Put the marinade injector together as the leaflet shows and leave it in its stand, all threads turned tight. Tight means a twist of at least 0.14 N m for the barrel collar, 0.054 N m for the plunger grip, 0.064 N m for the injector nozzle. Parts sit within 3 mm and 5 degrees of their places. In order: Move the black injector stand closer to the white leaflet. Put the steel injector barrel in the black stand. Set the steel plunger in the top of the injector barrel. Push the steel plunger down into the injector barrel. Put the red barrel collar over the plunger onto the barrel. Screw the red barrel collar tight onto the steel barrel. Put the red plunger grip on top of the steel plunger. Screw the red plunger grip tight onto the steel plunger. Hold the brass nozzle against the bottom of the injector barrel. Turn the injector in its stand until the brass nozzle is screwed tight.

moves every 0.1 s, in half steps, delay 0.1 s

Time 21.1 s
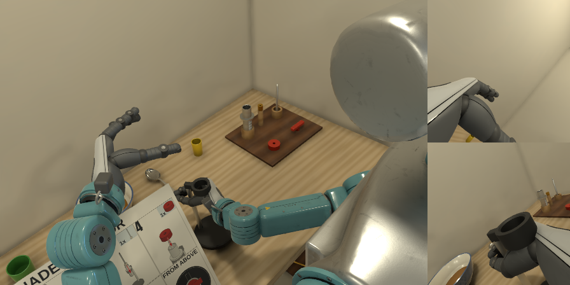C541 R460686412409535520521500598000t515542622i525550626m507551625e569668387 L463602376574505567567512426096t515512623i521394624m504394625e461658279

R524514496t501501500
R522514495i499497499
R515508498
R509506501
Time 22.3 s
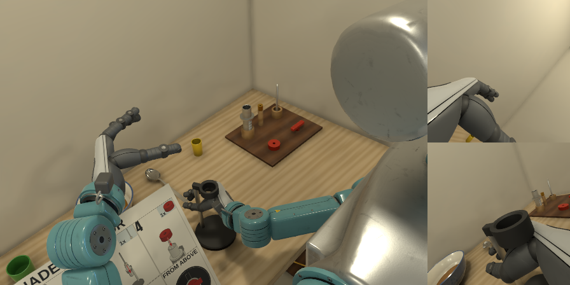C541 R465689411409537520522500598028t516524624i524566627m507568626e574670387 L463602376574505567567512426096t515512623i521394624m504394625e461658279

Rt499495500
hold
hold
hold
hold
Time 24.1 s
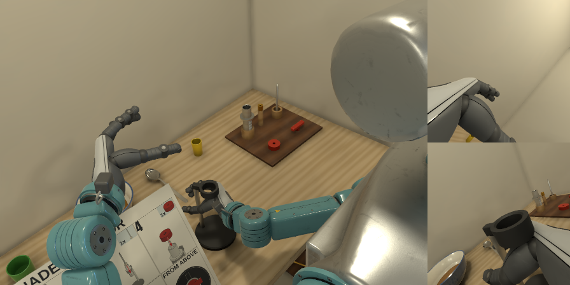C541 R465689411409537520522500598040t515519624i524574626m507574625e574670387 L463602376574505567567512426096t515512623i524395624m506394625e459655275

Le456438438
L500500500e459434444
Le464430452
Le468430457
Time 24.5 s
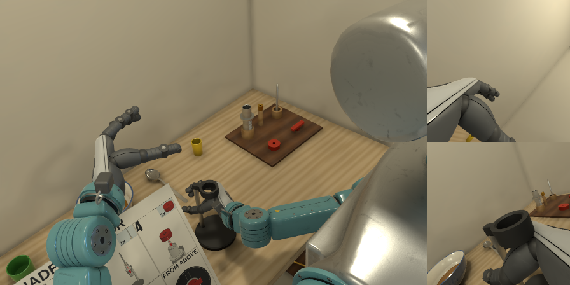C541 R465689411409537520522500598040t515519624i524574626m507574625e574670387 L463602376574505567567512426096t515512623i524395624m506394625e450641263

Le473430464
Le477434472
Le481438477
Le484444483
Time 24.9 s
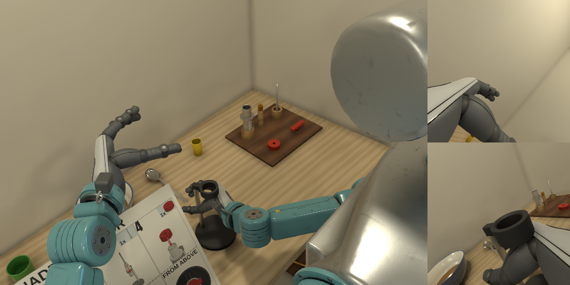C541 R465689411409537520522500598040t515519624i524574626m507574625e574670387 L463602376574505567567512426096t515512623i524395624m506394625e445627257

Le487450487
Le489456491
Le493462493
Le494468494
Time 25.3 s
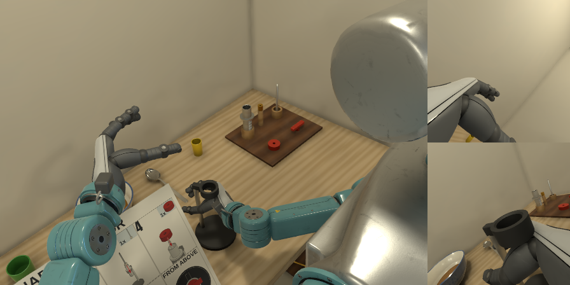C541 R465689411409537520522500598040t515519624i524574626m507574625e574670387 L463602376574505568567512426096t515512623i524395624m506394625e443618255

Le496472495
Le497478498
Le498484496
Le498486499
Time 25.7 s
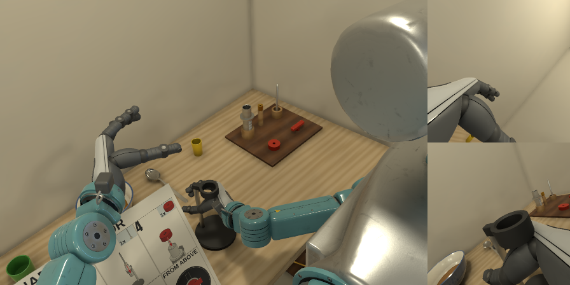C541 R465689411409537520522500598040t515519624i524574626m507574625e574670387 L463602376574505567567512426096t515512623i524395624m506394625e442613254

R506498499t500496500i500504500m500505500 L503500507500498500500t500496501i500508501m500505500
R517496496t500495500i500505500 L508502517499494502500t500490501i500514501m500511500
R524496496 L513504525497490501500t500489501i500514501m500512500e486438522
R526494495m500502500 L512506526497486501500t500487500i500511500m500512500e488438530
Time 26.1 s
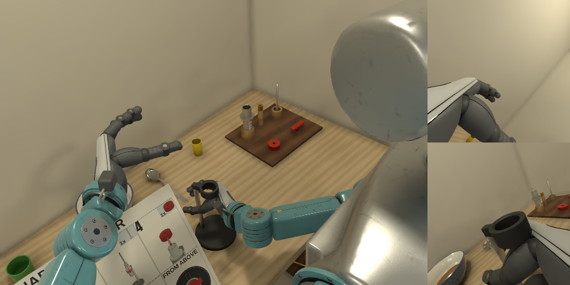C541 R467689411409537520522500598048t515515625i524578626m507578625e577671387 L464603378572505570569512428087t515505624i524405626m506401625e440605257

R529494495 L511512528497484501500t500488500i500511500m500512500e489446533
R550482488 L521526541494476501500t500488500i500511500m500512500e485446559
R576472484e568510512 L538548556492464502500t500487500i500510500m500512500e483452600
R592464481e580510512 L550570557489454503500t500490500i500505500m500505500
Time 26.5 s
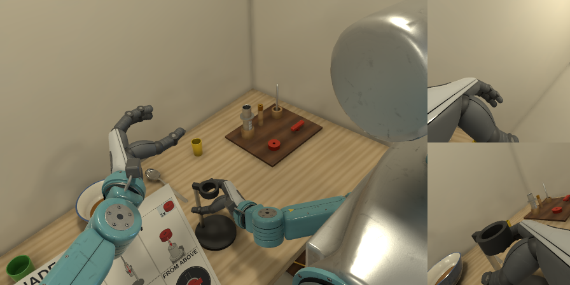C541 R476686409409537520522500598050t515514624i524579626m507579625e587673389 L467606386560507579579510439059t515491624i524419626m506416625e437594270

R590464483e579506509 L551582546487452502500t500497500i500503500m500505500
R566470492 L540568527491464499500t500497500m501504500e505508625
R540480504499502497500 L526544511496478500500i500503500m500503500e508508582
R523488512 L519528507500486500500t499500500i500501500m500501500e505566538
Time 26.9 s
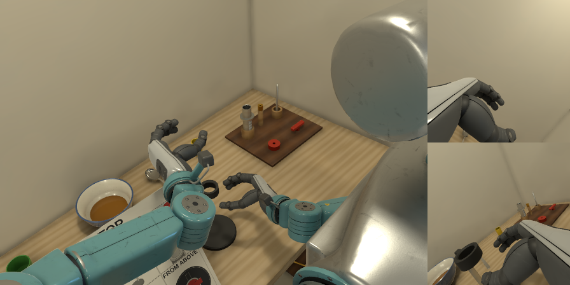C541 R492679406409538520521500598050t515514624i524579626m507579625e599673391 L476621395536514592593508463046t515484624i524423626m506423625e437594294

R520490513499502497500 L513528506497486501500t500499500e501618506
R520492513 L507526504496486500500e507606504
R520490513501504498500 L508524503498486499500m500501500e511568516
R521490515499504497500 L514524504498488499500e515548528
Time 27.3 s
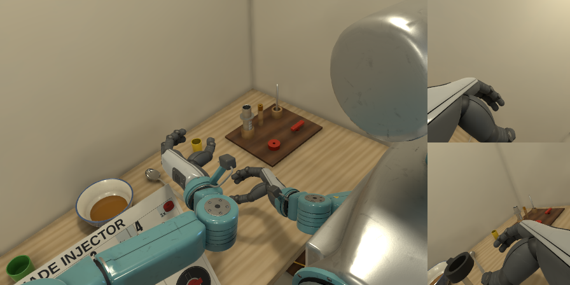C541 R497677409411540521523500597050t515514624i524579626m507579625e603672392 L478627396526516595596507472045t515483624i524424626m506423625e439614297

R526486537499504494500 L522544506496480500500
R534482570498508492500 L534572507494466499500e553592578
R540480595497512489500 L545592504492456497500e582632577
R539480604496512488500 L547598501493454496500e605648555
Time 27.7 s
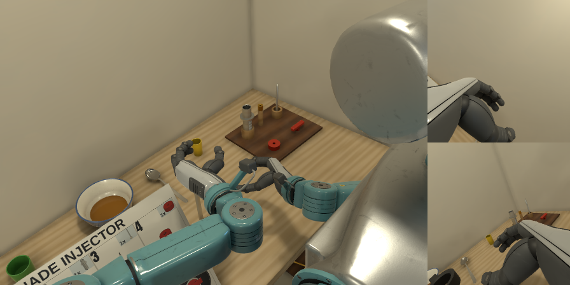C541 R503674420414544525528500596050t515514625i524579626m507579625e607669399 L483639397508519598599505491044t515483624i524424626m506424625e449633310

R536480605496512488500 L539600494491452495500e618640530
R534482605497512486500 L534600486491452495500e624624509
R534486605497512486500 L529600480491454495500e626606491
R531486606494512487500 L520600475494454494500e622590477
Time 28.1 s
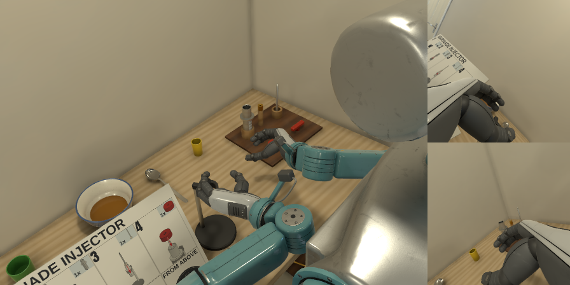C541 R511671442421553530536500593050t515514625i524579626m507579625e611662410 L490660395476526594597502525044t515483624i524424626m506424625e474659313

R528488607494512487500 L507584469494460494500e602566472
R527490608496512488500 L496562469496468495500e570542470
R524494609496512488500 L490536478498480496500e539522479
R522496608493512489500
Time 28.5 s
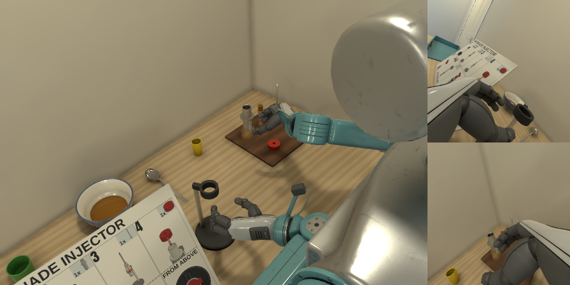C541 R517669465428561535543500590050t515514625i524579626m507579625e611655418 L490676389453530583587500550044t515483624i524424626m506424625e490669308

R520502609493512489500
R514510607496512488500e470474529
R504520592495510490500
R494528567495508492500
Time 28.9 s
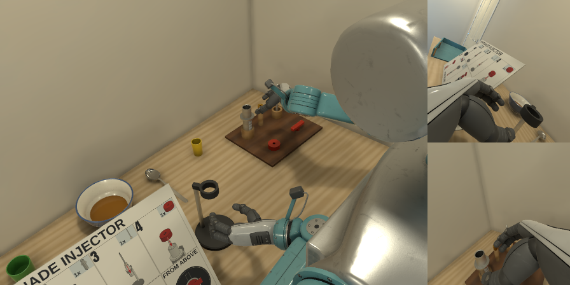C541 R521670488437568537551500586050t515514624i524579626m507579625e605650424 L489676388452531582586500551044t515483624i524424626m506424625e491669307

R490524539499506494500 L498502499
R493512515
R499504502 L500500500
R501502498500500500500
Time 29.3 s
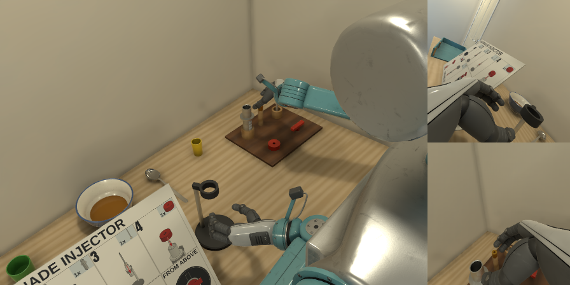C541 R520674495440571538554500584050t515514625i524579626m507579625e601650425 L489677388452531582586500551044t515483624i524424626m506424625e490669307

hold
hold
Rt500499500i499502500m499499500
Rt500493501i498509501m499488495
Rt500484501i495516501m498474479
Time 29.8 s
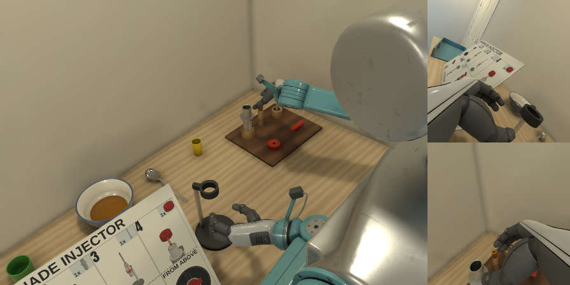C541 R520674495440571538554500584051t515514625i523580626m506579625e601650424 L489677388452531582586500551044t515483624i524424626m506424625e491669307

Rt501480500i495522499m499469461
Rt500481498i494515498m501478458
Ri496510497m501490471
Rt500494498m501497487
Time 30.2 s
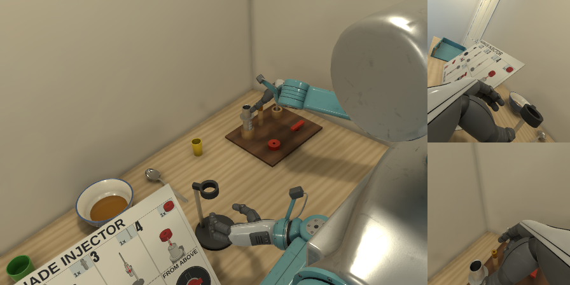C541 R520674495440571538554500584067t515492624i517603625m506545583e601650424 L489677388452531582586500551044t515483624i524424626m506424625e491669307

Ri499502499m500499495
hold
Rm500500499
R496504502t500509501i499496500
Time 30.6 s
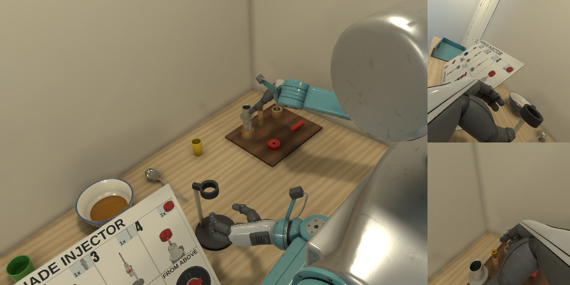C541 R520674495440571538554500584070t515488623i516602625m506544575e601650424 L489677388452531582586500551044t515483624i524424626m506424625e491669307

R486516508t500514502i499490501
R474528515t500516501i500489500
R468536518t500513500
R468534518t500511500
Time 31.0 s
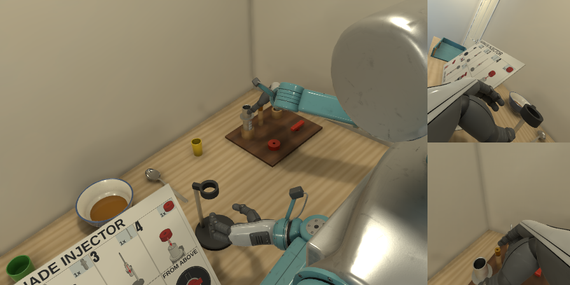C541 R516679498440571538554500584047t515505624i515589627m506544575e595651424 L489677388452531582586500551044t515483624i524424626m506424625e491669307

R474530515t500506500i500496499
R478526512t500506500i500490500
R481524512t500504500i500495500
R484518511i500496500
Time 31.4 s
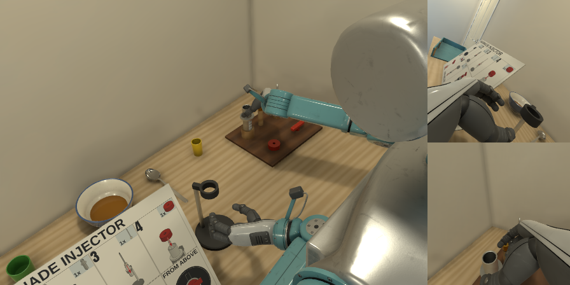C541 R511685501440571538554500584036t515512624i515582626m506544575e588651423 L489677388452531582586500551044t515483624i524424626m506424625e491669307

Rt500501500i500498500
R497502501t500506499i500491499m500500498
Rt500501500i500498500m500500499
Rm500499500
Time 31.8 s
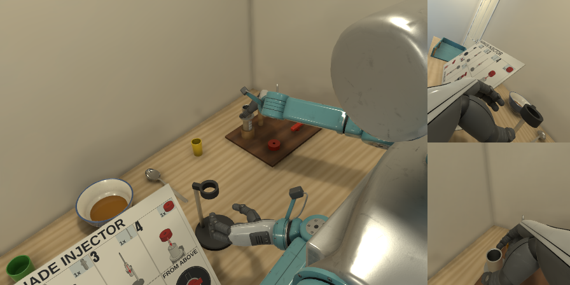C541 R509686502440571538554500584029t515516624i515577625m506544573e586651423 L489677388452531582586500551044t515483624i524424626m506424625e491669307

Rt500502500i500498500m500500501
Rt500504500i500495500
hold
Rt500504500i500495500
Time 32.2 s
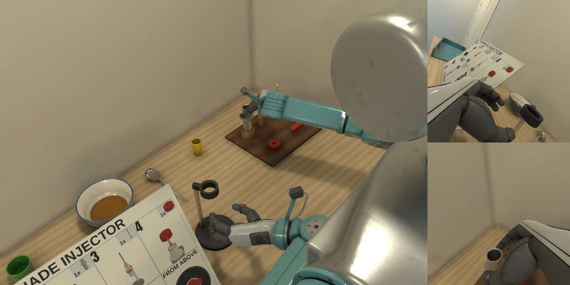C541 R509686502440571538554500584026t515518624i515574625m506544574e586651423 L489677388452531582586500551044t515483624i524424626m506424625e491669307

Rt500504500i500495500
Ri500495500
Rt500504500i500495500
Rt500504500i500495500
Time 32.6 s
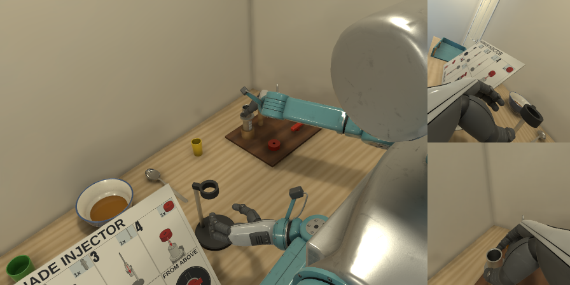C541 R509686502440571538554500584019t515522624i516569625m506544574e586651423 L489677388452531582586500551044t515483624i524424626m506424625e490669307

Rt500504500i500495500
Rt500504500i500495500
Rt500501500i500498499
Rt500506499i500493498m500500498
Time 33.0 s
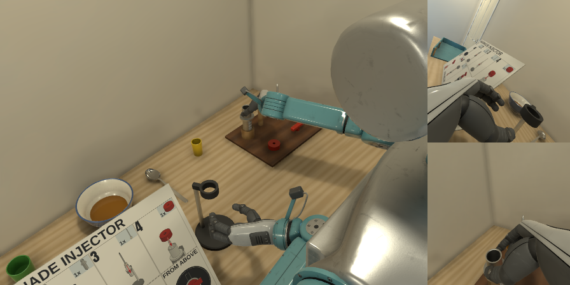C541 R510686502440571538554500584016t515524625i515567626m506544574e586651423 L489677388452531582586500551044t515483624i524424626m506424625e491669307

Rt500511497i501489496m500500497
Rt501513497i502487497m500500497
Rt501513497i502487497m500500497
Rm500500497
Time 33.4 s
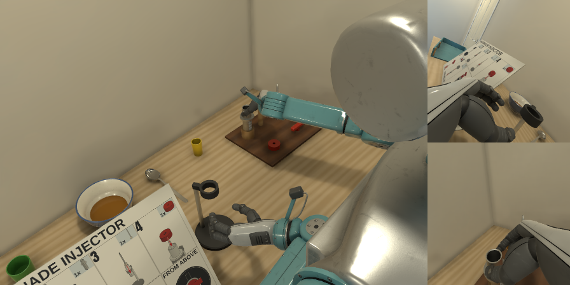C541 R510686502440571538554500584014t515525624i516565625m506544571e586651423 L489677388452531582586500551044t515483624i524424626m506424625e490669307

R500500500m500500497
Rt501513497m500500497
hold
R500492500m500500497
R500470500e509488512
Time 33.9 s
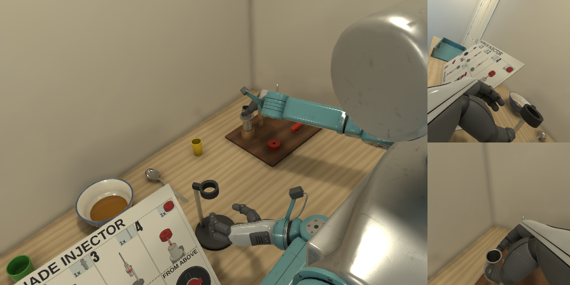C541 R510686501440571538554500584014t515525624i515565625m506544567e586651423 L489677388452531582586500551044t515483624i524424626m506424625e491669307

R499442497500498500500m500500497
R498420492500490500500
R495414481500482500500
R489412460500476500500t502513497m500501498
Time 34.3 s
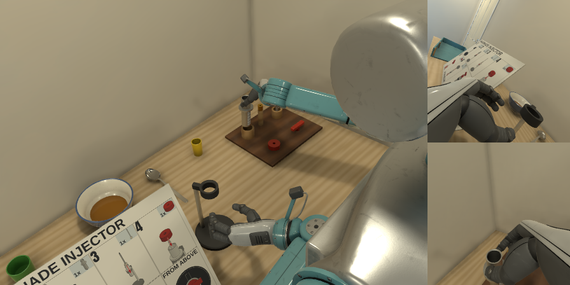C541 R509671500438571534548500588014t514525624i515565625m506544564e591647427 L489677388452531582586500551044t515483624i524424626m506424625e490669307

R483418440500472500500
R479428428500472500500e528484512
R476438421498472499500e521486511
R474446416498472499500e515490507
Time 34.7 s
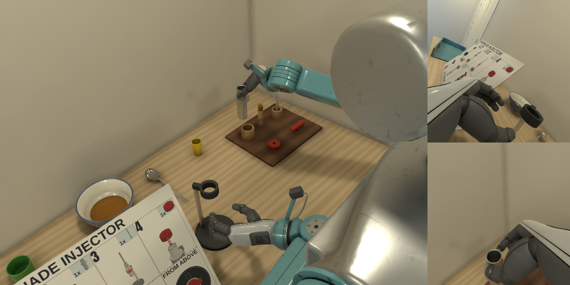C541 R505656485433571521530500595015t515525624i515565625m506545562e596644429 L489677388452531582586500551044t515483624i524424626m506424625e490669307

R473454410499472502500e510494504
R472458408499472502500
R471464407500470500500
R469466406500470500500
